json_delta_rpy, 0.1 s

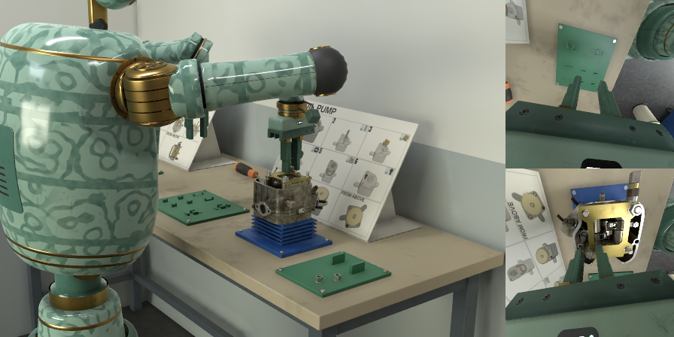R 485 -120 172, 1 0 -100, -99 -15 -1, 21. L 394 149 212, 0 1 -100, -100 0 0, 30. Base. Camera -551 -1404 606, 57 78 -26, 81 -58 1

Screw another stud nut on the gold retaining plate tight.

{"right": {"position": {"x": -0.4, "y": -0.1, "z": 0.2}, "rotation": {"roll": 0.0, "pitch": 0.0, "yaw": 0.2}, "grip": 0.00}}
